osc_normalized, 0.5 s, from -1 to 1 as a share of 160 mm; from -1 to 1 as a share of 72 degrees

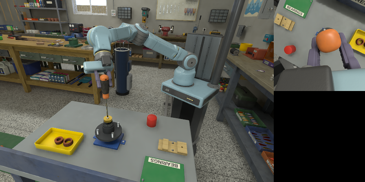R 752 50 278, 25 61 -75, 94 -35 2, 30. Camera 1024 470 505, -63 -63 -46, -72 70 3

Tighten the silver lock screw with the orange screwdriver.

[0.007, 0.031, -0.012, 0.004, -0.001, -0.281, 1.00]
